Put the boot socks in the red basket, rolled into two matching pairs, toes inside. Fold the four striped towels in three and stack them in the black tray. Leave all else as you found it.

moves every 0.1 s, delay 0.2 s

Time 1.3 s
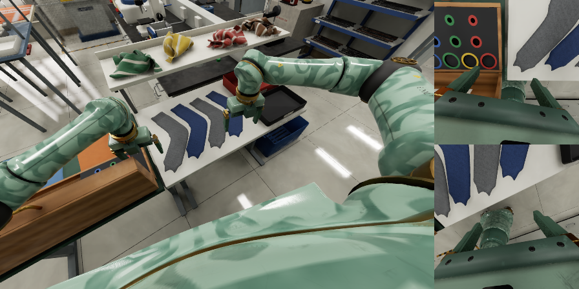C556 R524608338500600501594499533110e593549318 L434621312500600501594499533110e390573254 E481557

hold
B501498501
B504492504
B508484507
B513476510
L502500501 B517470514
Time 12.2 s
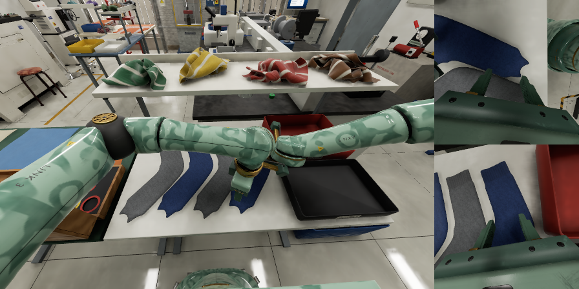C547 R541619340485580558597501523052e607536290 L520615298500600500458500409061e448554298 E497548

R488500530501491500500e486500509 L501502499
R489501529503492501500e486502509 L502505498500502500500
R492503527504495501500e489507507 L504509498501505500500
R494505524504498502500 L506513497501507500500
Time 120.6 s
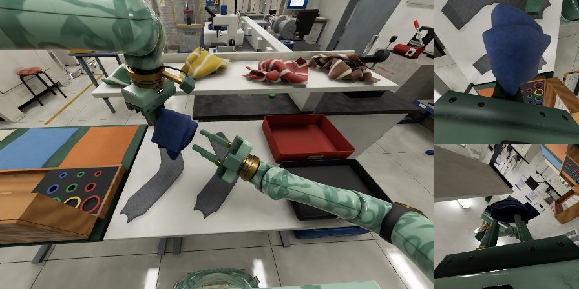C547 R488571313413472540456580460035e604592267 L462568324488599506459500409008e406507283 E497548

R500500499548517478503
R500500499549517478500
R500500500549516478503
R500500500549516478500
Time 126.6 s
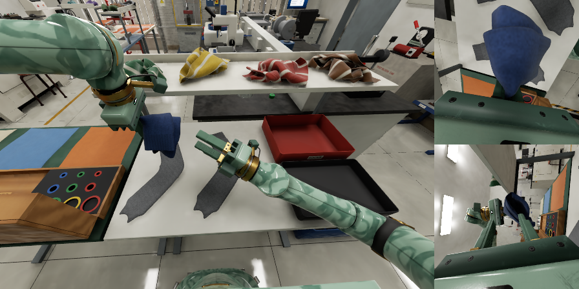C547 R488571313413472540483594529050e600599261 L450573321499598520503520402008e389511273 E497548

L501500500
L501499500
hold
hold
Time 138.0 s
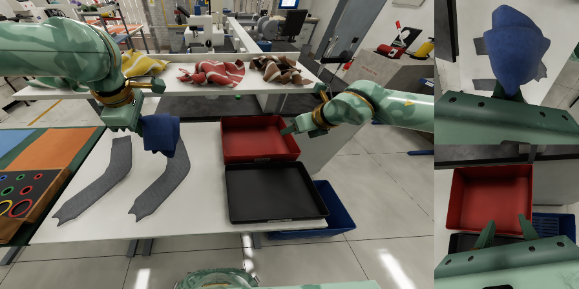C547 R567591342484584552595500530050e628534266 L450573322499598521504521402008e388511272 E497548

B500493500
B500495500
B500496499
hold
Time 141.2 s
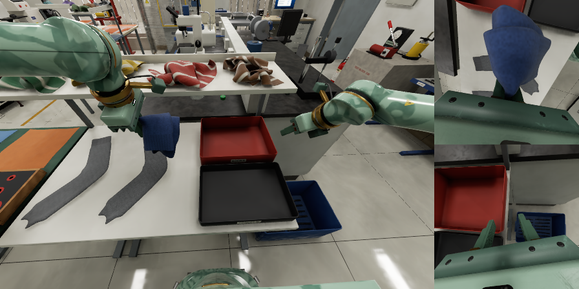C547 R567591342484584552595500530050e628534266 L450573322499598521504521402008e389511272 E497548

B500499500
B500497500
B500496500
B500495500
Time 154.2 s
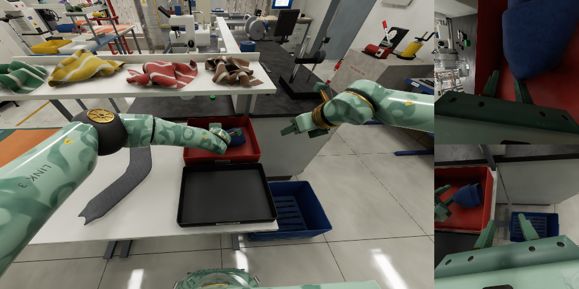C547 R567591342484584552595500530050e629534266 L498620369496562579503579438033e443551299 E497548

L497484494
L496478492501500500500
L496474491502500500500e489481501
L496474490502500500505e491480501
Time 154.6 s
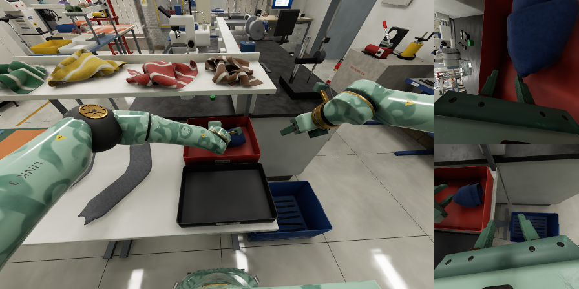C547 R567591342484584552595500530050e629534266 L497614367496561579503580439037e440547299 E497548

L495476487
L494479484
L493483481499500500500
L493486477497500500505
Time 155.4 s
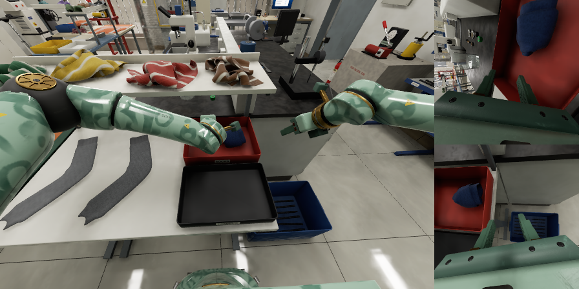C547 R567591342484584552595500530050e629534266 L493598353496562579503579438050e430536299 E497548

L490488476493502501500
L489488476488504503503
L488489476485505504500
L486489477484505504503
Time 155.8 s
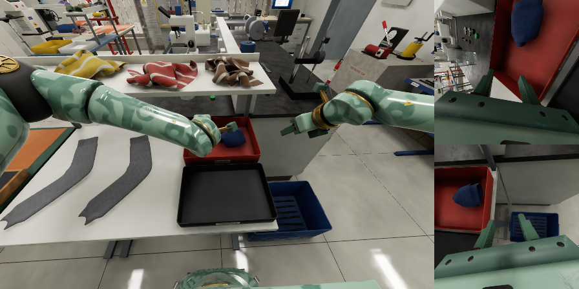C547 R567591342484584552595500530050e629534266 L489594343497568573501573432056e425529297 E497548

L486489477485505504500
L488489478486505504500
L491492483489504503500
L494495490492503502500
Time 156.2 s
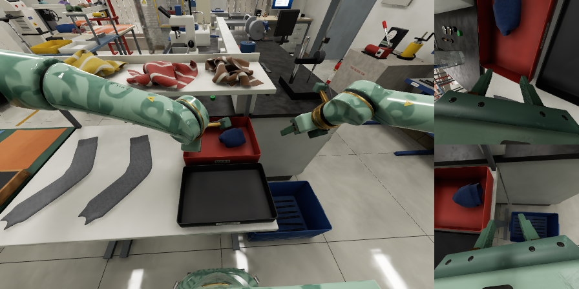C547 R567591342484584552595500530050e629534266 L483588332498583556490555417059e416520293 E497548

L497498495
hold
hold
hold
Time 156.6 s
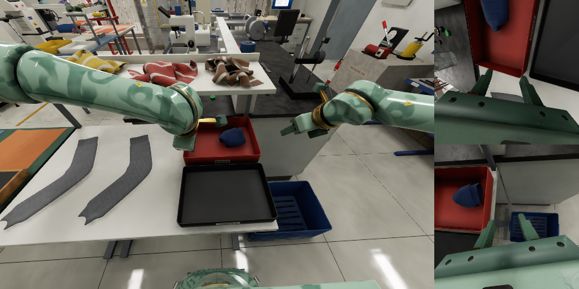C547 R567591342484584552595500530050e629534266 L481587329498587550487549414059e414518291 E497548

B500502500
B500508500
B500517500
B501527500
B501536500
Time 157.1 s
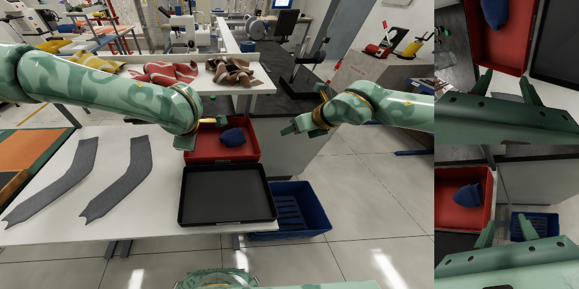C547 R566591342483584552595500530050e627534266 L481587329497587550487549414059e412518291 E497548

B501543500
B501550500
B501556500
B501561500
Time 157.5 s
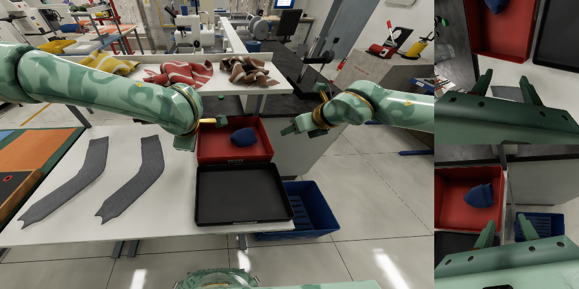C547 R566591342483584552595500530050e628534266 L481587329497587550487549414059e414518291 E497548

B501565500
B501568500
B501568500
B501568500
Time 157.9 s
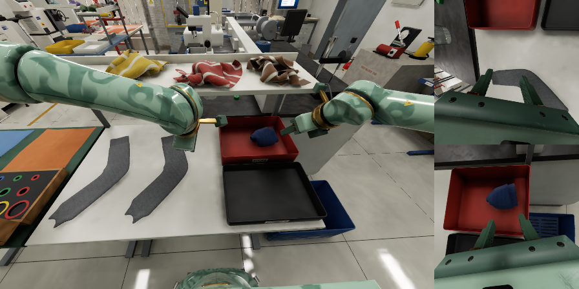C547 R566591342483584552595500530050e628534266 L481587329497587550487549414059e414518292 E497548

B501566500
B501563500
B501560500
B501554501
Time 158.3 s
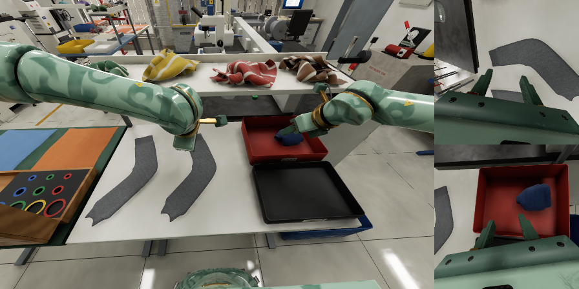C547 R567591342484584552595500530050e629534266 L482587329498587550487549414059e414518292 E497548

B501547501
B501539500
B500532500
B500523500
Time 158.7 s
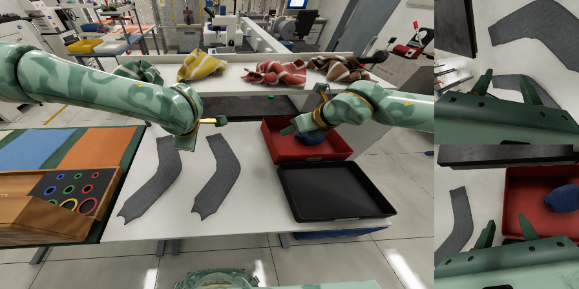C547 R567591342484584552595500530050e629534266 L482587329498587550487549414059e415518292 E497548

B500514500
hold
hold
hold
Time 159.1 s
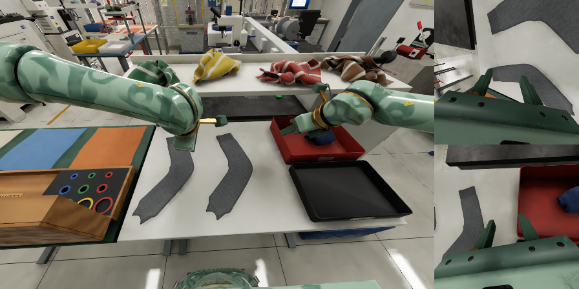C547 R567591342484584552595500530050e629534266 L482587329498587550487549414059e415518292 E497548

hold
hold
R496501500 L498501496498501500500
R491503500501499500500 L496502491496503501500
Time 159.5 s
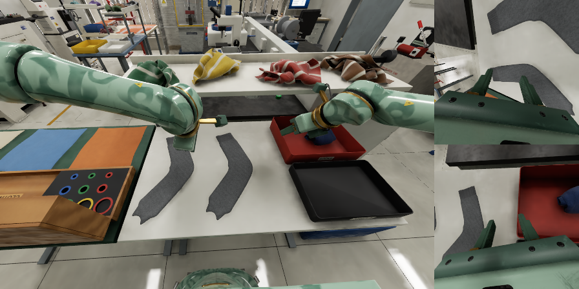C547 R567591342484584552595500530050e628534266 L481587329498587550487549414059e414518292 E497548

R483505501502498501500 L492504485493506501500
R476506502502497501500 L489506479490509502500
R472508502502496501500 L487508475487510502500
R470509503503496501500 L486508473486510503500
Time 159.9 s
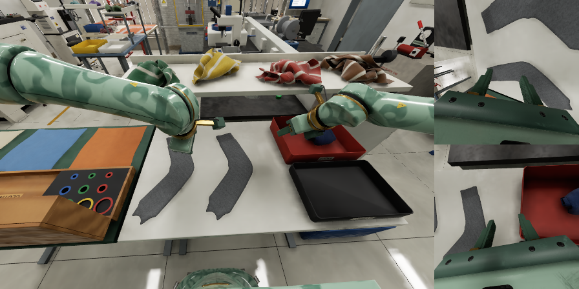C547 R563592343482583553595500532050e627534268 L480588326499589545482544412059e411519291 E497548

R470509503503496501500 L486507473486510503500
R470508503502496501500 L486507473486511503500
R469509503502496501500 L486508474486511503500
R468510503503496502500 L485508475487510503500
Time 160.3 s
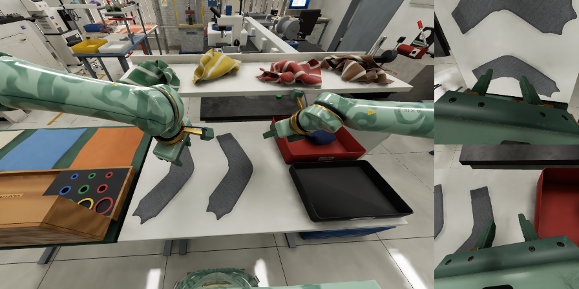C547 R551596344479581555593500537050e622536276 L474592315501596527468526409059e405520288 E497548

R467509503503497502500 L486509479491507504500
R466509503502498501500 L487509483496505505500
R465510505502498501500 L487509486500503506500
R463510506503498501500 L487510488501503506500
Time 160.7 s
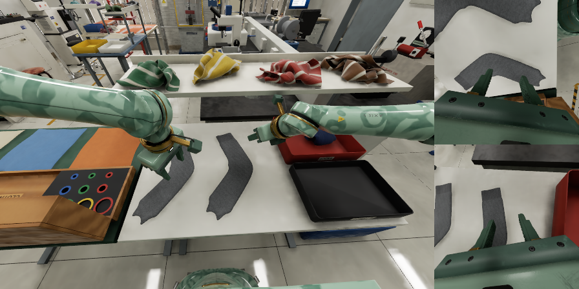C547 R535601346474579556591500542050e611540287 L467596304498599510453508412059e400523286 E497548

R463510505503499501500 L488510489501503506500
R463510505502499501500 L488510489501503506500
R463510505502499502500 L488510490501503506500
R463510505502498502500 L488510489501503506500
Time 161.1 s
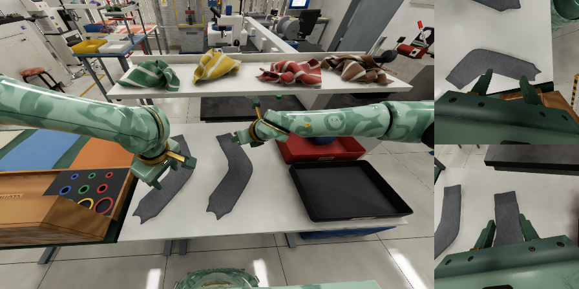C547 R522605348472576558590500544050e602543293 L463600300491599511449505414059e399523285 E497548

R465509505502498501500 L489509490501503506500
R468509504502499501500 L490508490501502506500
R475506503502499501500 L492506493501502504500
R485504502 L495503495501501502500
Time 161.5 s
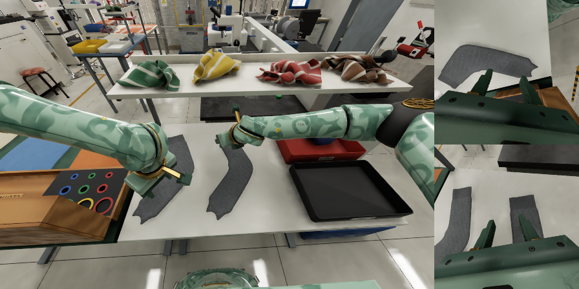C547 R504610351469574559589500546050e586549301 L457604295482597513445501417059e400524286 E497548

R493501501 L498501497
L500500499500500501500
R500499499
hold
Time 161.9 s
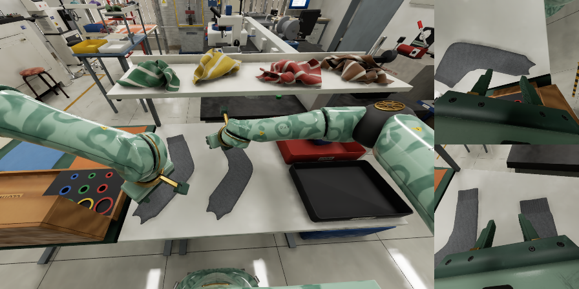C547 R499612352468573560588500547050e583550302 L455606294479597515444501417059e400524286 E497548

hold
Le506488500
Le512474500
Le517470499
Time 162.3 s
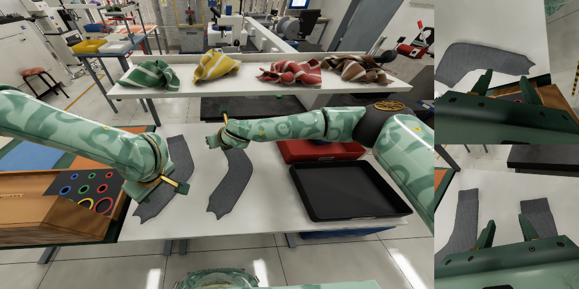C547 R499611352468573560588500547050e583550302 L455606294479597514444500417059e401524287 E497548

Le518470498
Le514478498
hold
hold
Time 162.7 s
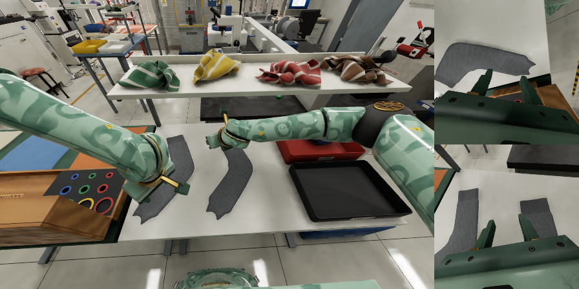C547 R499612352468573560588500547050e582550302 L455606294478597515444500417059e407513286 E497548

hold
R496500500 L499501499
R490501501 L498503498
R480503503501500500500 L496505498
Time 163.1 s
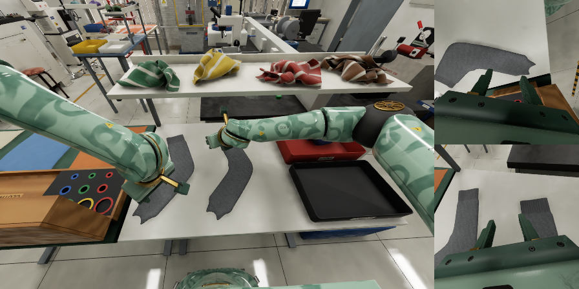C547 R499611352468573560588500547050e583550302 L455606294479597515444500417059e409510286 E497548

R473504504 L495507497
R467505505501500501500 L494509497
R465505505 L493510497e492514501
R464505505501500501500 L493510496e489517501
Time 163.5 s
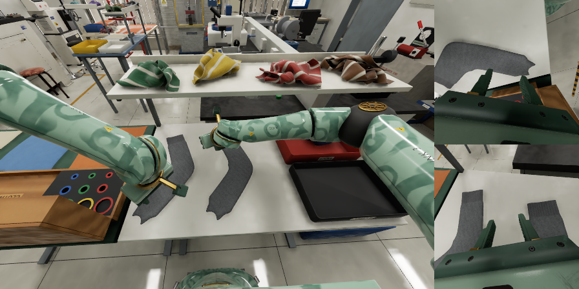C547 R491613354468573561588500547050e575551303 L454608293479597514444500417059e408512286 E497548

R464505505 L493510496
R464505505 L493510497e488517499
R465505505502500501500e462503497 L494511497e489518499
R468506505e463500496 L494511497e490517499
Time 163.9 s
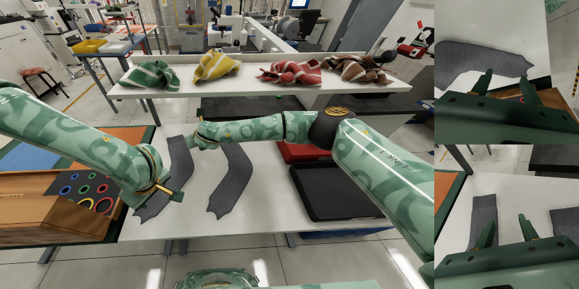C547 R476616356468572561589500546050e560555304 L451613292479597514444500417059e404518286 E497548

R472507505e467502494 L494511497e491516499
R478509504 L495513497e489522498
R483510503 L496514498e490524498
R486511502 L497513498e491522498
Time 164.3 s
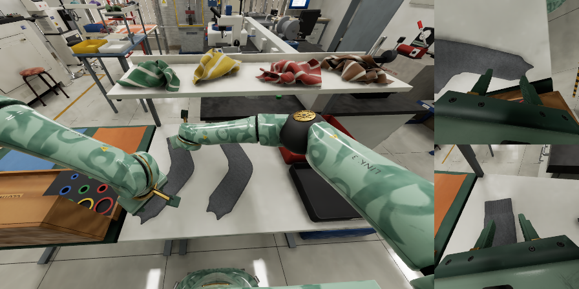C547 R463618359467571562589500546050e545556302 L448617291479597514444500417059e399525286 E497548

R488510502 L497512498e494518498
R491507502 L498509498e493516497
R495503501 L499505499e495512497
R498502499 L500502499
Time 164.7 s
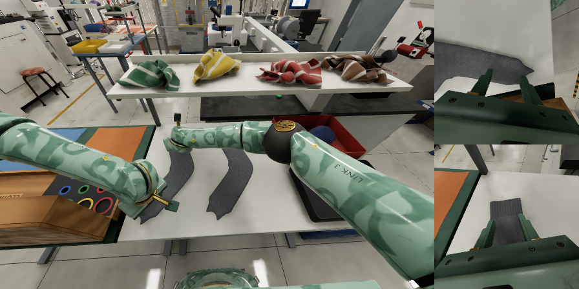C547 R456623360467571562589500547050e537560299 L447623290479597514444500417059e396534285 E497548

hold
hold
R500499500
hold
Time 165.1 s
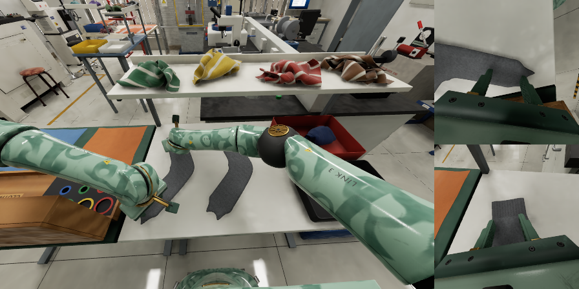C547 R455624361467571563589500546050e534561298 L446625290479597514444500417059e395537285 E497548

L500500500
R500502499 L500502500
R500504499 L500504499
R500506499 L500505499
R500505500 L500505500
L500503500
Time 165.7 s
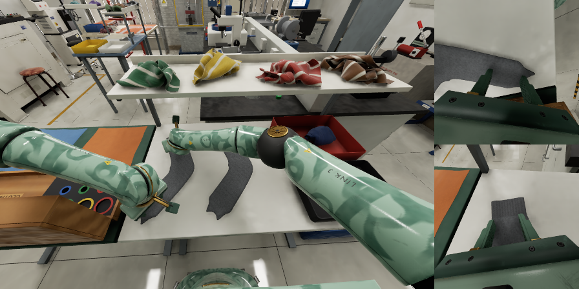C547 R455625361467571563589500546050e534562297 L446626290479597514444500417059e395538285 E497548

hold
hold
hold
R500502500500500500492 L501501501500500500492
R500502500500500500490 L502501502500500500490
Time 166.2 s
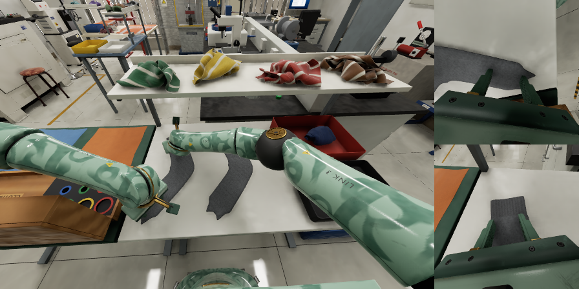C547 R455626361467571563589500547050e534563297 L446627290479597515444500417059e395539285 E497548

R500501499499500500492 L502501503500500500490
R500501499499500500490 L502501503500500500490
R500501499499500500490 L502501503500500500490
R500501500500500500490 L502501503500500500490
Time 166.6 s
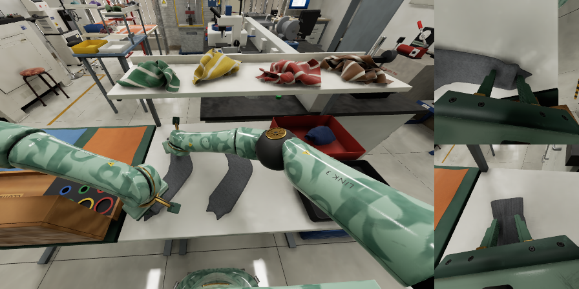C547 R455626361467571563589499546030e534562297 L447627291479597515444500417038e395539286 E497548

R500501500500500500493 L502501503500500500490
R500501500500500500490 L502501504500500500490
L502501504500500500490
R500501500499500500495 L502501503500500500491
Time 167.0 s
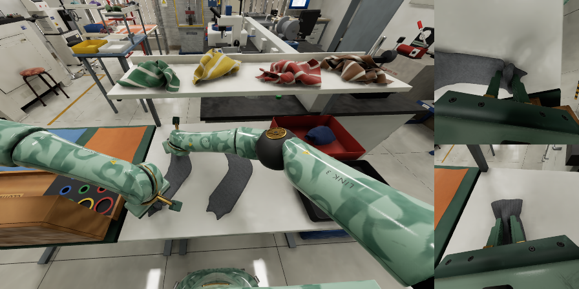C547 R455626361467571563589499547017e534562297 L448627292479597515444501417024e396539286 E497548

R500501500499500500495 L502501503500500500493
L502501503499500500495
hold
hold
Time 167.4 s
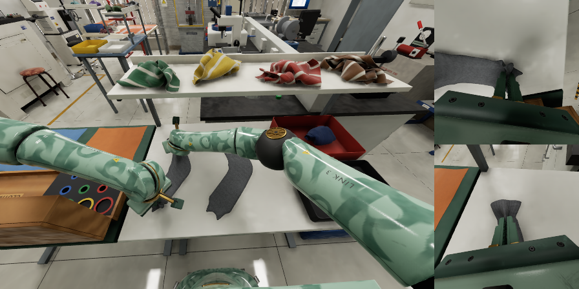C547 R455626361467571563588500547004e534562297 L449627294479597515444501417006e397539287 E497548

L500501500
hold
L500501500500500500490
hold
L500501500
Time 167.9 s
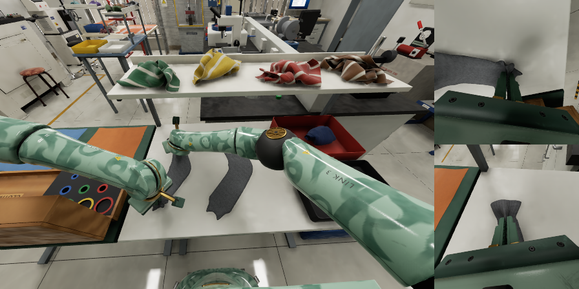C547 R455626361467571563588500547004e534562297 L449627294479597514444500417005e397539287 E497548

R500500500
R501498499 L501498500
R502494500 L502493499
R505487500 L505486498
R507481499 L507480497
R509478500 L508477496
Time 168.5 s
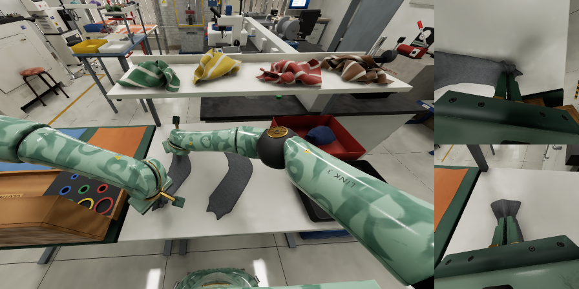C547 R455625360467571562588500547004e534562298 L450626294479597514444500417004e398538287 E497548

R508477500 L508476496
R509478500 L508477496
R511479500 L510477497
R516482500 L517481498499500499500
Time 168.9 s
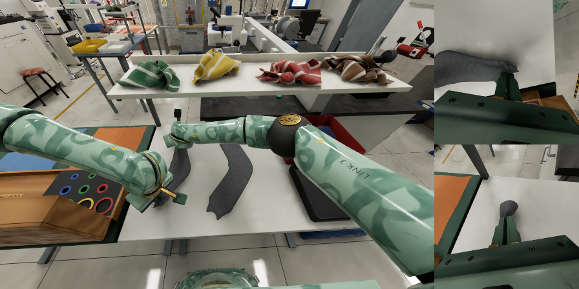C547 R458617360467571562588500547004e540555301 L453617293479597514444500417004e400531287 E497548

R523487501 L524486498498500498500
R530492502 L532491499498500497500
R536496502 L537494500497500496500
R539498501e539499503 L540496500496500495500
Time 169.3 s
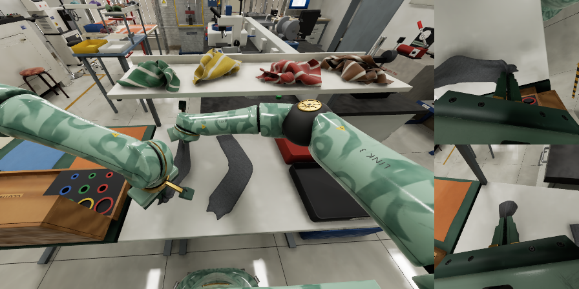C547 R465609361467571562589500547004e548549304 L459609292480597513444500417004e405524289 E497548

R539498502 L540497500496500494500
R539499502 L540497500497500494500
R538498502501500500500 L539497500497500495500
R537499501 L538498500497500496500
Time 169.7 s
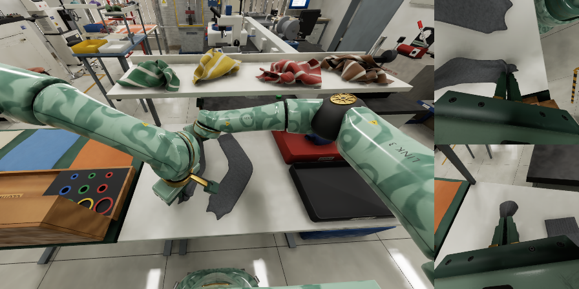C547 R482608361467571562589500547004e567547305 L478607292488599508444500417004e420524295 E497548

R537500502500499500500 L538499501498500496500
R536501502 L536500502498500496500
R535500502500499500500 L535500501498500497500
R534500502500499500500 L535500501498500497500
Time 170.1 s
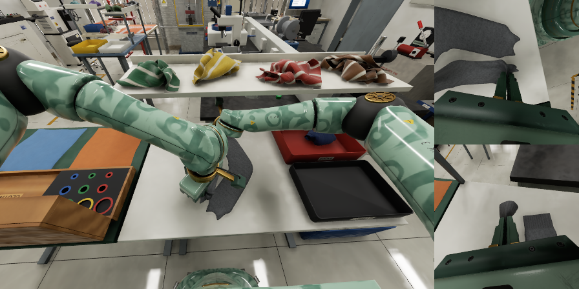C547 R496607361467571562588500547004e578546303 L492606292492600505444500417004e429526297 E497548

R534500502500499500500 L535500501499500497500
R533500502500499500500 L534500502499500497500
R530500502 L531500502498500497500
R523500501500499500500 L523500501499500497500
